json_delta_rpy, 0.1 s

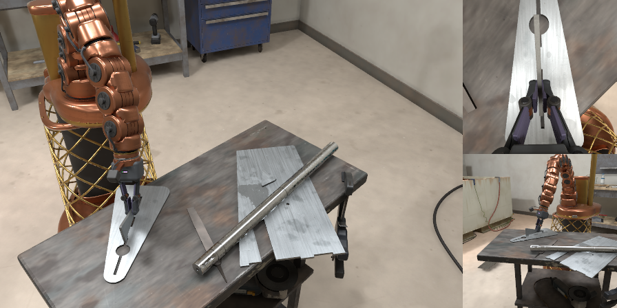R 682 14 835, 36 -12 -92, -45 -89 -6, 6. Camera 1507 -58 1612, -73 32 -60, 40 92 0

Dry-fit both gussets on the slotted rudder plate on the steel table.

{"arm": {"position": {"x": -0.3, "y": -0.1, "z": -2.0}, "rotation": {"roll": 0.9, "pitch": -0.7, "yaw": 0.0}, "grip": 0.00}}
